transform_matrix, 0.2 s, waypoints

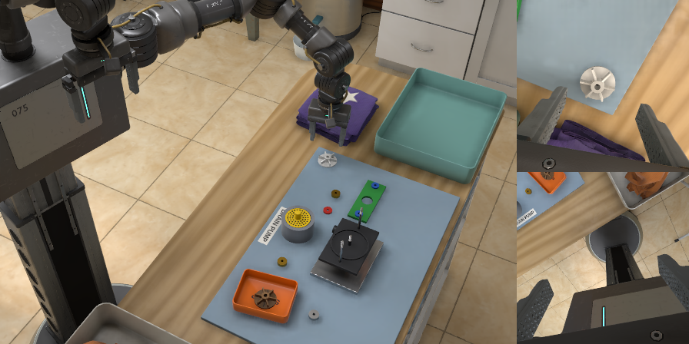R 313 38 1473, 0 0 -100, 0 -100 0, 110. L 310 690 954, 0 0 -100, -87 -50 0, 73. Base. Camera 1213 -418 2281, -51 47 -72, 69 73 -1
right matrix: 1.000 0.000 0.000 0.313 0.000 -1.000 0.000 0.038 0.000 0.000 -1.000 1.473; gripper: 0.110
left matrix: 0.500 -0.866 0.002 0.310 -0.866 -0.500 -0.005 0.690 0.005 0.001 -1.000 0.954; gripper: 0.073
base: 0.000 0.000 0.000

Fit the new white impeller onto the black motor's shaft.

right matrix: 1.000 0.000 -0.002 0.314 0.000 -1.000 0.000 0.038 -0.002 0.000 -1.000 1.473
left matrix: 0.500 -0.866 0.001 0.305 -0.866 -0.500 0.000 0.701 0.001 -0.001 -1.000 0.921
